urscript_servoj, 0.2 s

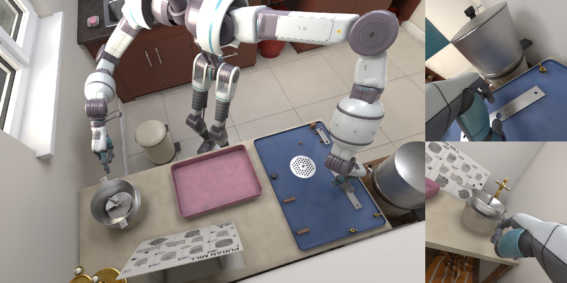R joints 40 44 -39 117 33 -52 20, 656 -118 102, 22 14 -97, 83 50 26, 0, tips 45 96 117, 40 136 150, 8 50 80. L joints 39 107 -83 96 75 -54 149, 146 873 35, 5 -4 -100, 79 -62 6, 25, tips 24 -27 133, 25 -89 135, 8 -54 93. Torso joints 514. Base. Camera 752 675 1113, -37 -35 -86, -56 83 -9
servoj([0.7014, 0.7655, -0.6792, 2.0408, 0.5776, -0.9068, 0.3466]) # right
rq_move(255) # right
set_thumb([0.045, 0.096, 0.117]) # right
set_index([0.040, 0.136, 0.150]) # right
set_middle([0.008, 0.050, 0.080]) # right
servoj([0.6809, 1.8624, -1.4500, 1.6832, 1.3038, -0.9447, 2.5942]) # left
rq_move(202) # left
set_thumb([0.024, -0.027, 0.133]) # left
set_index([0.025, -0.089, 0.135]) # left
set_middle([0.008, -0.054, 0.093]) # left
set_torso([0.514])
set_base([0.000, 0.000, 0.0000])

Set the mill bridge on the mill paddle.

servoj([0.7007, 0.7669, -0.6784, 2.0415, 0.5783, -0.9055, 0.3466]) # right
set_index([0.040, 0.136, 0.149]) # right
servoj([0.6722, 1.8278, -1.4593, 1.6568, 1.2915, -0.9320, 2.6151]) # left
rq_move(201) # left
set_thumb([0.024, -0.026, 0.133]) # left
set_base([0.000, 0.000, 0.0002])
